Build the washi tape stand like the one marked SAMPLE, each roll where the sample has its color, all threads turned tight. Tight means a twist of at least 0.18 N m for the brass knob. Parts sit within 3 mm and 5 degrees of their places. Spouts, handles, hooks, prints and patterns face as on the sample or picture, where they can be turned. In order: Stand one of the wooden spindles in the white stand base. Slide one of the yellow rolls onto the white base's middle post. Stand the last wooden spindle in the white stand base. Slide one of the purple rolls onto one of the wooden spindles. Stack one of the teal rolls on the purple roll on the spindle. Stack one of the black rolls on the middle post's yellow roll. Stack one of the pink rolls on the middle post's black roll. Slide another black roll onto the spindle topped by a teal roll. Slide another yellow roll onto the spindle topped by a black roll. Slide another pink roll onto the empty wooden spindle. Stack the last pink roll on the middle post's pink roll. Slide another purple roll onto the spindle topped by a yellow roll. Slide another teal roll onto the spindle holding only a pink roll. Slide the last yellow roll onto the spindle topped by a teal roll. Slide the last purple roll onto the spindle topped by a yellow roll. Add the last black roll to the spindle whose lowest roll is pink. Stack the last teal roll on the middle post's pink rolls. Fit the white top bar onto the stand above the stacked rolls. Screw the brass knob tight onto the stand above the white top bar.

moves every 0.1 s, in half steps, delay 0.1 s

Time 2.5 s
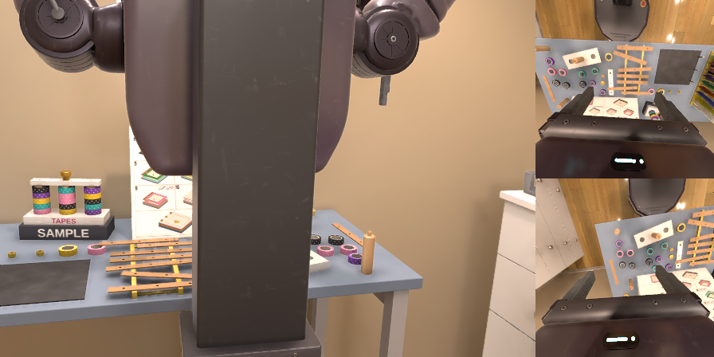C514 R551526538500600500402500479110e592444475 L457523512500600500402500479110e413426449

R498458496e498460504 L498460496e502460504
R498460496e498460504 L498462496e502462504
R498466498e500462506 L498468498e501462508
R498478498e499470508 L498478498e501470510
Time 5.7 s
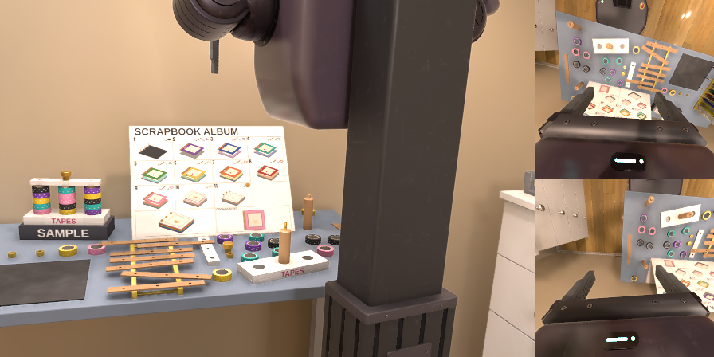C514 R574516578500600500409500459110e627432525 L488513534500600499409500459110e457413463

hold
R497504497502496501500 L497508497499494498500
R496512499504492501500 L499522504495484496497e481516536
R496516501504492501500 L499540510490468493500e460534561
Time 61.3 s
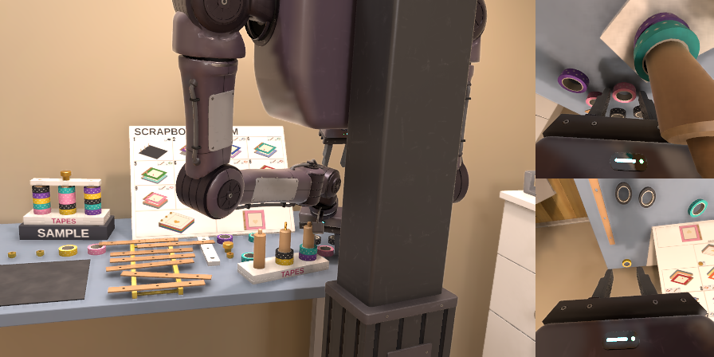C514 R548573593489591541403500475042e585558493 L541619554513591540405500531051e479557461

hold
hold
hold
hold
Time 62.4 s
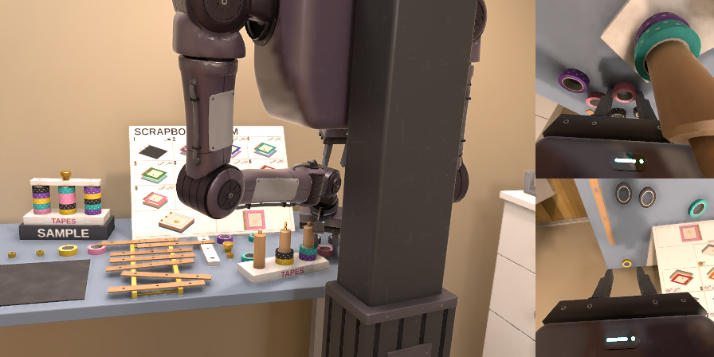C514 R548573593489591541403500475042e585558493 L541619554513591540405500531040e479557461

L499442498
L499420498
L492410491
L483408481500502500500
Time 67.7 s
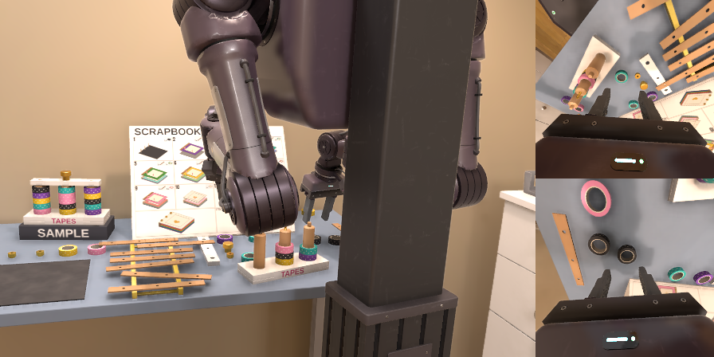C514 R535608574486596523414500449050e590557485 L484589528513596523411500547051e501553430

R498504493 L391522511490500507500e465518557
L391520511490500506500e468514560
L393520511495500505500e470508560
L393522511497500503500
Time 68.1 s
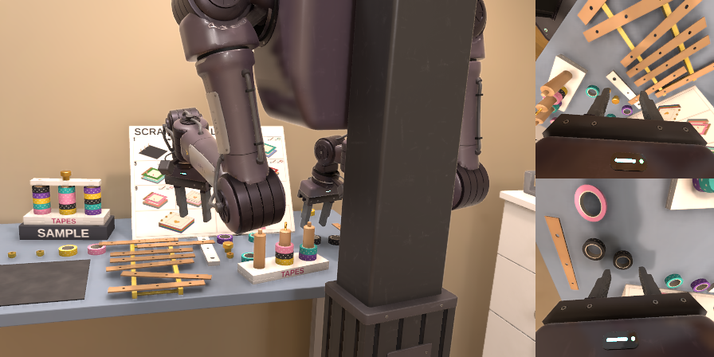C514 R534610573487597522415500447050e591557485 L460594530509599515412501547054e496556443

R501500498 L393522509
L395520510504500501503
L395520512506500500500
L395520512507498498500
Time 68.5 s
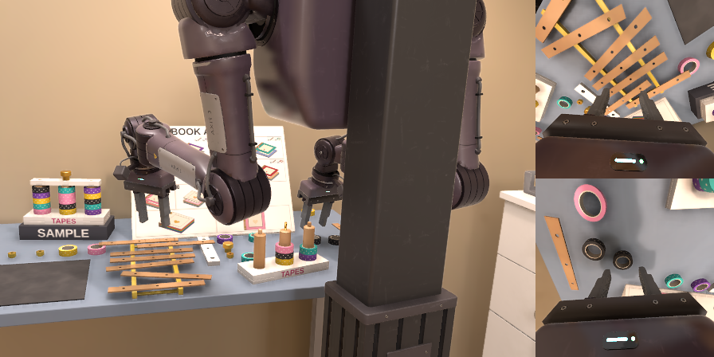C514 R534610573487597522415500447050e592557485 L437599533508599514412501547054e490557456

L393518511509498496500
L393520511512500495500
L393520511514500496500
L395518510514500496500
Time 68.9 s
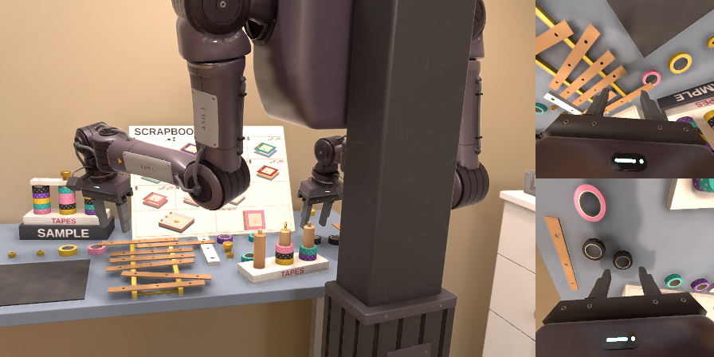C514 R534610573487597522415500447050e592557485 L413604536512597521412501547057e479554471

L404516508511500497500
L419514508509500498500
L441508504506498500500
L462504502
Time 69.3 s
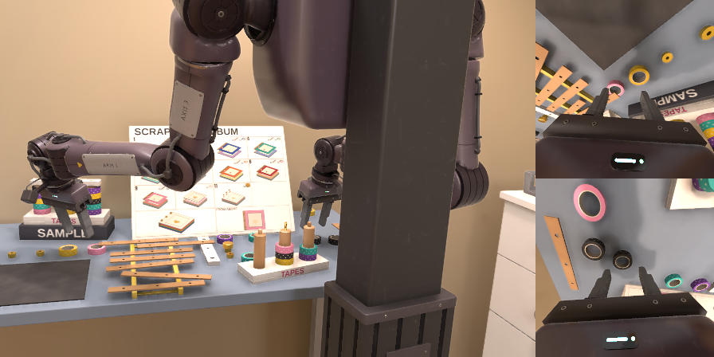C514 R534610573487597522415501447050e592557485 L392609538516594529412501547057e463549480

L483502501
L496498499
hold
L502498499
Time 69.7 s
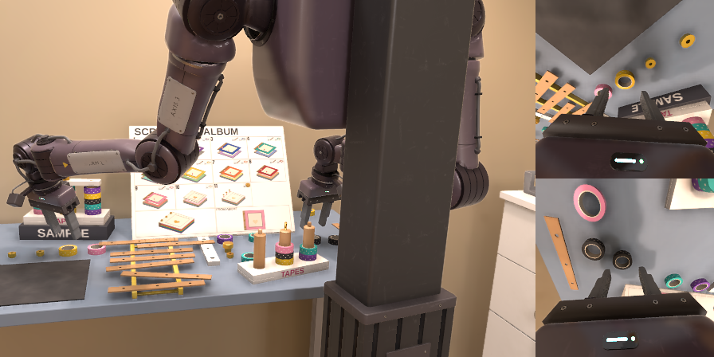C514 R534610573487597522415501447050e592557485 L387610539516594530411500546057e458547481

hold
hold
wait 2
R504498501 L502496499
R506498502
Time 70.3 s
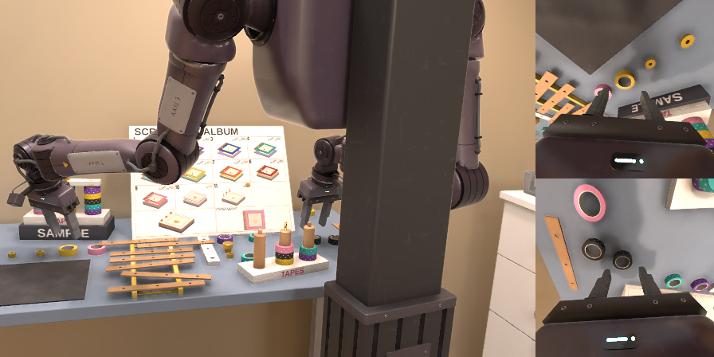C514 R534610573487597522415501447050e592557485 L387610539516594530411500546057e458547480

hold
hold
hold
R502512499499498502500 L504510501
R504526501 L506524502501500498500
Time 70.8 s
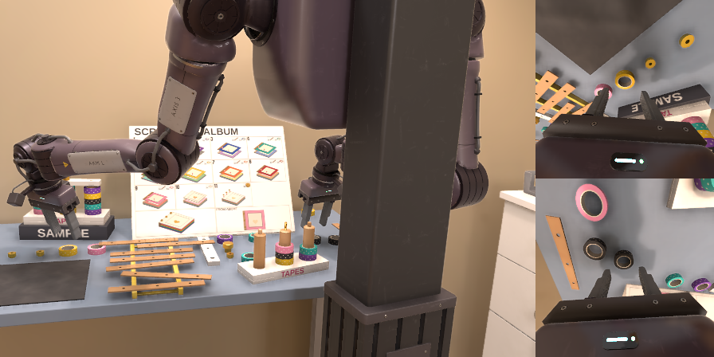C514 R535610573487597522415501447050e591557485 L387609539516594530411500546057e458547480

R504538501 L504536501
R504542501 L502540501
R504532499 L502530499
R502516499500500500500 L502516499
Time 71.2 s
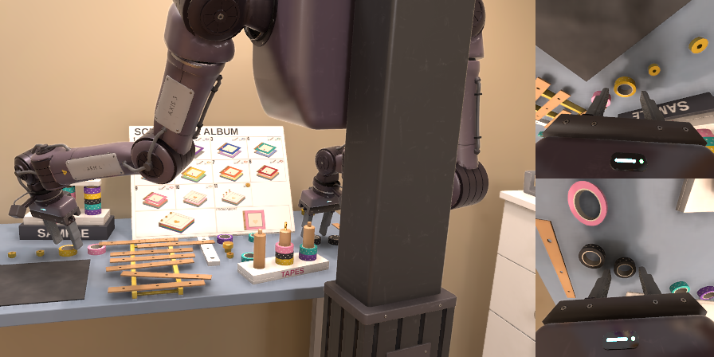C514 R535618574486597522416500446050e592557486 L387617539517594530411501546057e455546480

R502506499 L502506499
hold
hold
R502498499500500500488 L502498499500502500481
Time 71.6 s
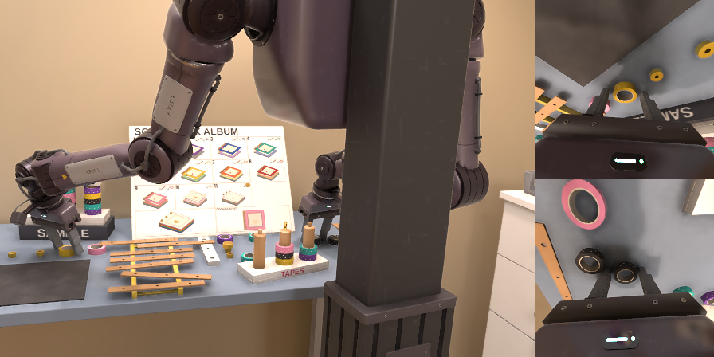C514 R535620574486597522416500446050e592557486 L387620539516594530411501546057e455546479

hold
hold
hold
R500500500500500500496
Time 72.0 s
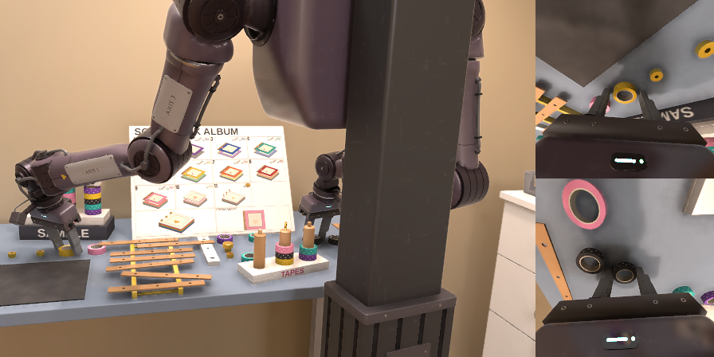C514 R535620574486597522416500446040e592557486 L387620539517594530412501547046e455546479

hold
hold
L502498499499500502495
hold
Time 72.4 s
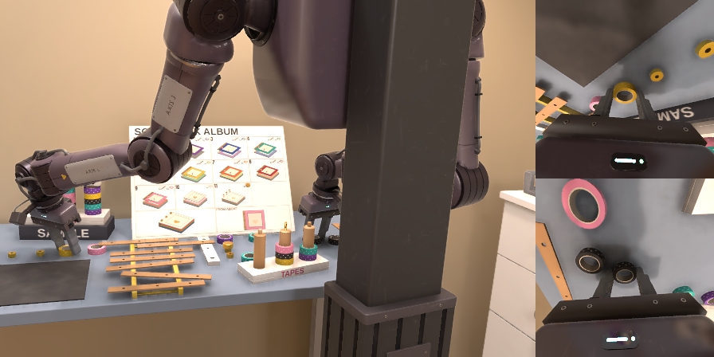C514 R535620574486597522416500446040e592557486 L387620539517594530412501547041e454546479

R502500499
hold
R502498499
R501486496
R501468490
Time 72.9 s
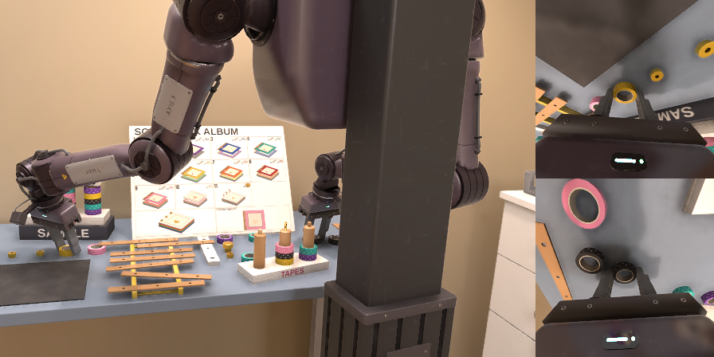C514 R535620574486597522416500446040e592557486 L387620539516594530412500547040e455546479

R496448470
R491434450
R490432433
R490438420
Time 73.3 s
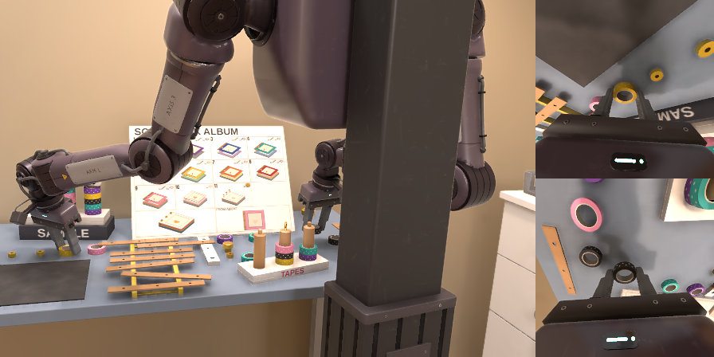C514 R534609567486597522416500446040e594556482 L387620539516594530412500547040e455547479

R487442415
R487444415
R487446415
R486450417
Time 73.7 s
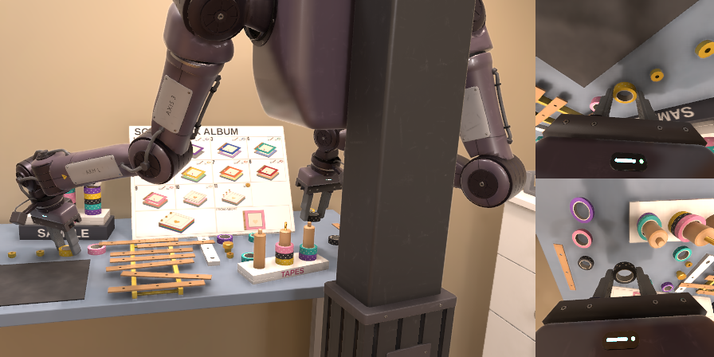C514 R531596549486597522416500447040e608552479 L387620539516594530412500547040e455546479

R489470430
R491490450
R496504472
R499508489
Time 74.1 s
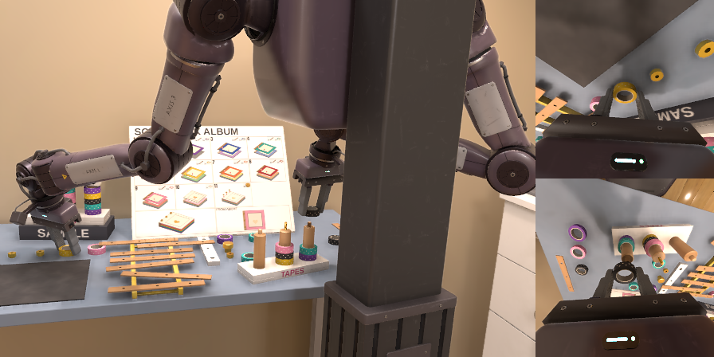C514 R528589534486597522416500446040e619548489 L387620539516594530412500547040e455546479

R501506496
hold
hold
hold
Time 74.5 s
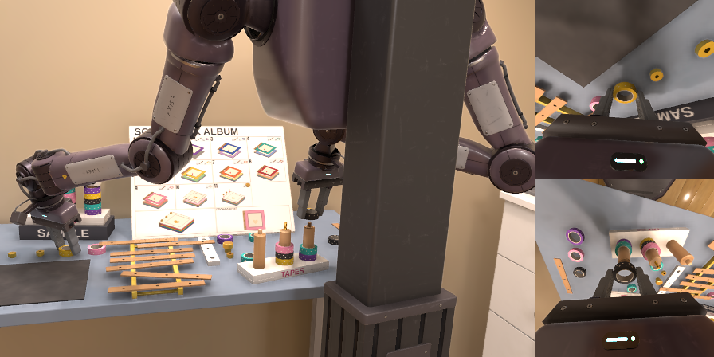C514 R528590533486597522416500446040e620548489 L387620539516594530412500547040e455546479

hold
R502512499
R502524499
R502532499
R500536500
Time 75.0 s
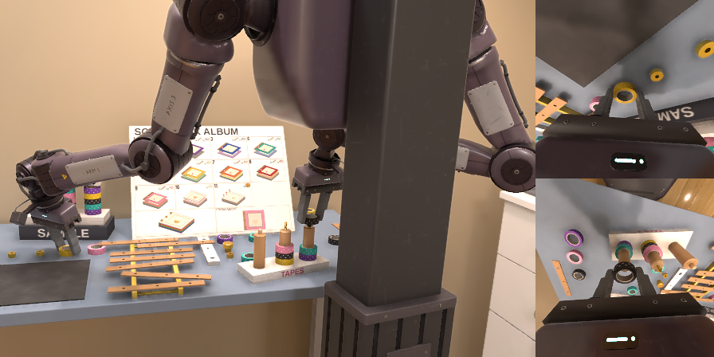C514 R528594533486597522416500446040e621548490 L387620539516594530412500547040e455546479

R501542498
R502544499
R502540499
R501532498
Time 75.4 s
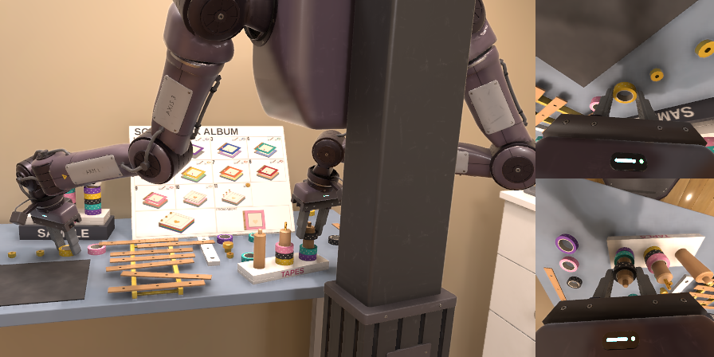C514 R528603533486597522416500446040e622547493 L387620539516594530412500547040e455546479

R501522498
R502512499500500500511
R502504499
hold
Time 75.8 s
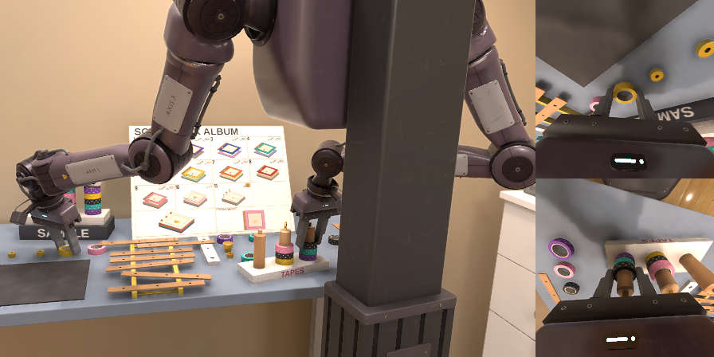C514 R528608533486597522416500446040e622547494 L387620539516594530412500547040e455546479

hold
hold
hold
R501500498
hold
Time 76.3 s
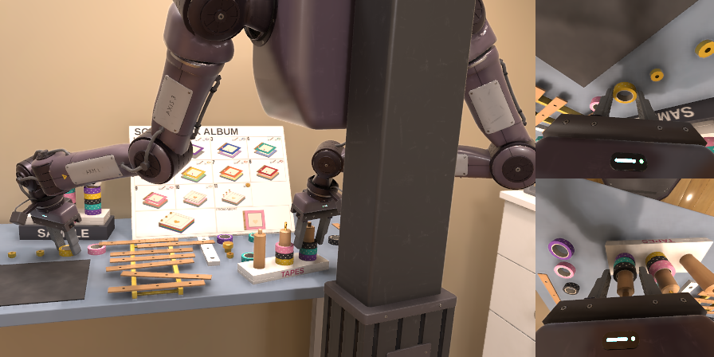C514 R528608533486597522416500446051e622547494 L387620539516594530412500547040e455546479

hold
hold
R502484499 L506482500
R502466499 L515466498
R502442499500498500500 L542456497498500501500
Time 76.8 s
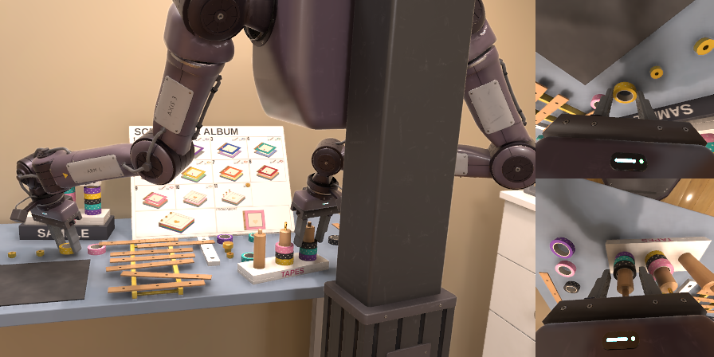C514 R528605533486597522416500446051e622547494 L388617539516594530412500547040e456547479

R504424501500492500500 L572452496493500502500
R510428507497472497500 L593458495490500506500
R518450511493456494500 L597468496490500506500
R515476506495468495500 L563484497493500502500
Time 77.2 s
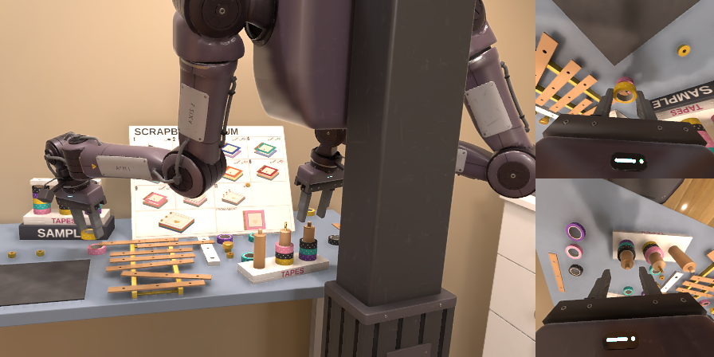C514 R529591534485597518425500434051e617549482 L404608539513596525412499547040e470552476

Re484504491 L520496497
Re512502522
R501500502e517502528
R502498501500500500500e515500527
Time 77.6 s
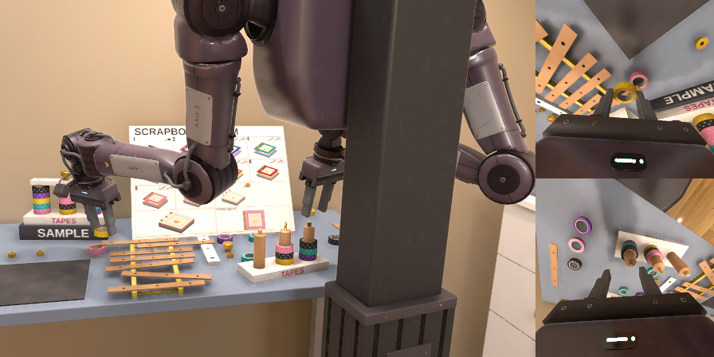C514 R530589535485598515431500427051e611550474 L409607538512597523412500547040e476554473

R504498499498492499500e502502515 L513494498499500502500
R516500509496462493500e456510471 L552488494495500505500
R526504518493432488503e419516448 L590480492488500505500
R532512519492420483500e419514469 L604476494488500505500
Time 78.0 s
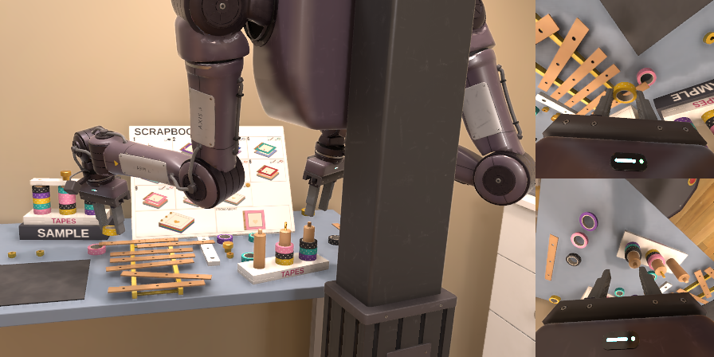C514 R533589537486599509447501415051e609551474 L417605538510598520412500547040e479555471

R531518521495418482500e441512496 L605476495490500506500
R531522523498424485500e464512510 L605476495491500504500e515510440
R531524523499430487500 L605476495491500502500e507508446
R531524523503436490500 L606476493493500502500
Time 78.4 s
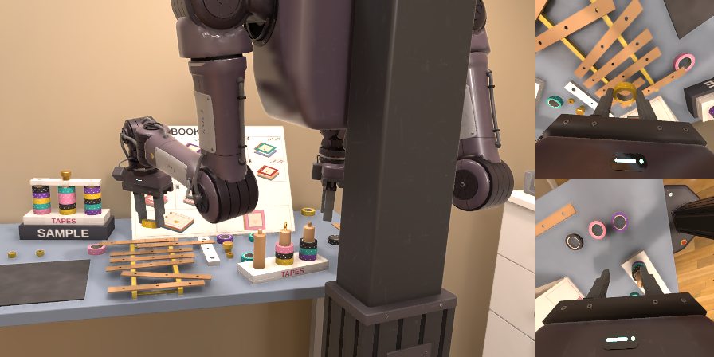C514 R539594542496600500504500400054e596553470 L440600537506599512411500547040e485557457

R531522523504442493500 L606474493
R531524523502448494500 L604474492
R529524523501454496503 L604476494501500498500
R529526523500460500500 L603476496503500497500
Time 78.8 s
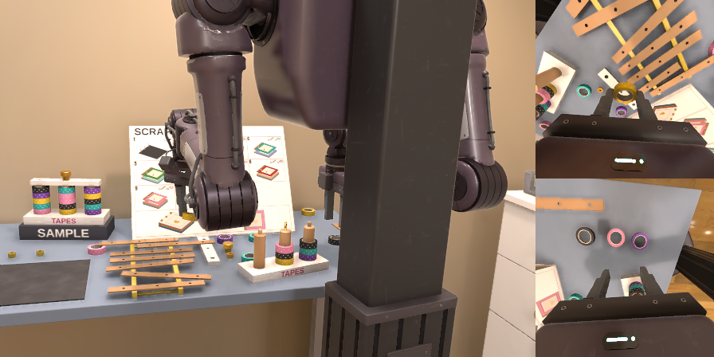C514 R546599547501600500546500411054e593554471 L463594536505599510411500546040e486558446

R526524520499466502500 L592478497505500497500
R516512511502480501500 L555488497
L515496498e490500497
R500500500 L502498499501500498500e487500501
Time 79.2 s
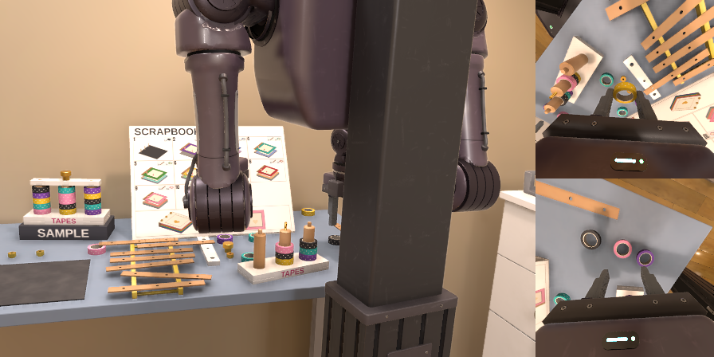C514 R551603551501600501563500422057e590554470 L479591535506599512411500546040e485558441

R509510507500490500500 L534490497505500497500e489500495
R520520516499476502500 L578480495507500496500e489500487
R524524517499472502500 L602476494510500494500e487500486
R521522514500476500500 L605476495512500493500e481500493
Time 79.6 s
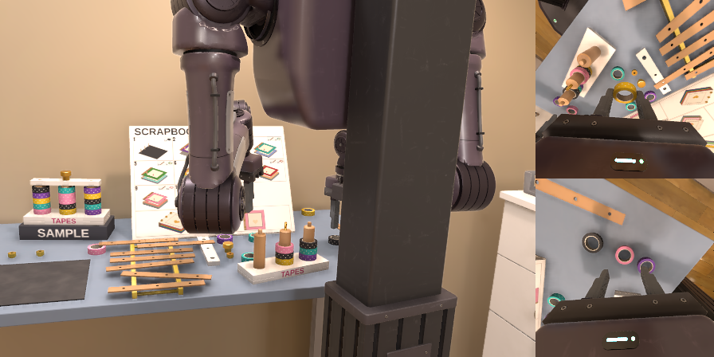C514 R553607554500600500572500430057e588554471 L491588535508598516411500546040e482558439

R512516508500484500500 L605474495513500491500e474500503
R505510504500492500500 L604476494513500491500
R502506501 L602484494512500493500
L599496495512502493500
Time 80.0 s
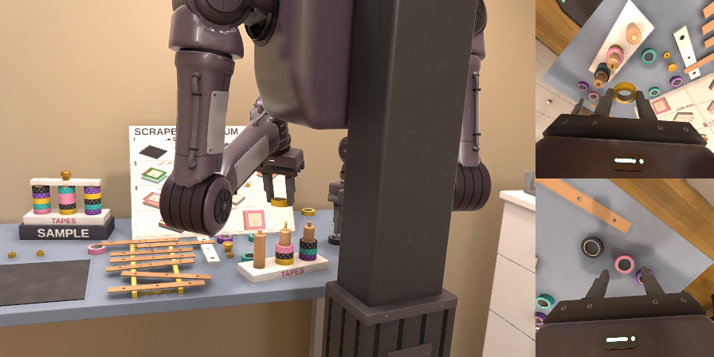C514 R556610556500600500579500438057e587555472 L514583534513596526411500546040e476558440

L576516497
L544532498505500497500
L521530498
L507518498
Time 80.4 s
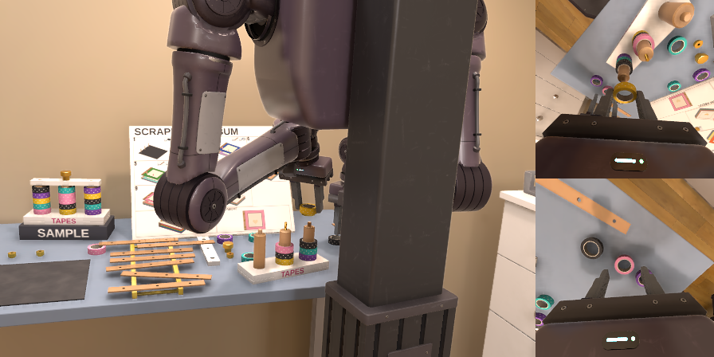C514 R556610556500600500579500438057e587555472 L528588534516594531411500546040e473558444

L501508498
hold
hold
hold
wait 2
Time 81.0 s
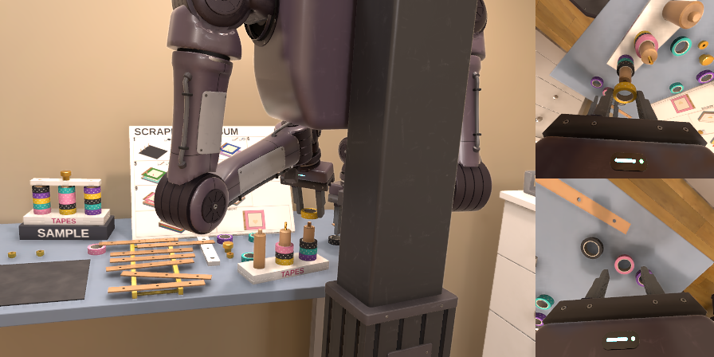C514 R556610556500600500579500438057e587555472 L529590534516594531411500546040e474558443

hold
R497500497 L497500497
hold
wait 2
R500508500500498500500 L499510496
